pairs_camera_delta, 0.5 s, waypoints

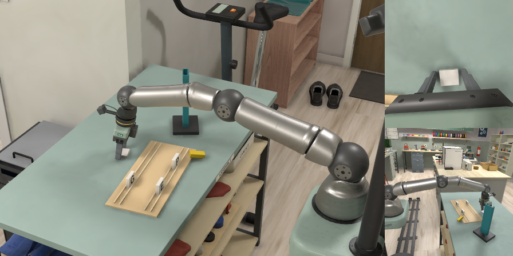R -250 79 2051, -18 81 56, 15 -54 83, 59. Base. Camera 1192, 1 -84 -54

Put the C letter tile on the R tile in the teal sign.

position x=+0 y=-13 z=-8 grip=-22 | base forward=+0 left=+0 turn_left=+0.0
